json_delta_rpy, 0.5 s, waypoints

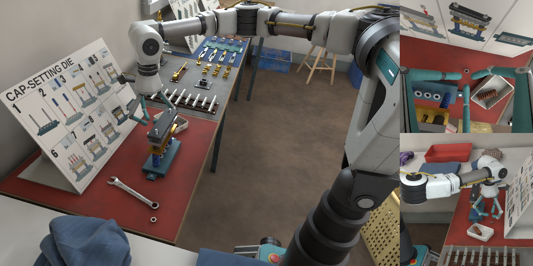R 620 -134 29, -1 0 -100, -32 -95 0, 23, tips 0 -18 167, 15 9 167, -15 9 167. Base. Camera 313 575 597, 15 -79 -60, -96 -25 9

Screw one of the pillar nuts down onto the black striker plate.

{"arm": {"position": {"x": 0.3, "y": -1.4, "z": -17.8}, "rotation": {"roll": -0.1, "pitch": -0.6, "yaw": -1.2}, "grip": 0.14, "thumb": {"thumb_x": 0.0, "thumb_y": -0.6, "thumb_z": 0.2}, "index": {"index_x": 0.5, "index_y": 0.1, "index_z": 0.3}, "middle": {"middle_x": -0.5, "middle_y": 0.3, "middle_z": 0.3}}, "base": {"forward": 0.0, "left": 0.1, "turn_left": 0.0}}
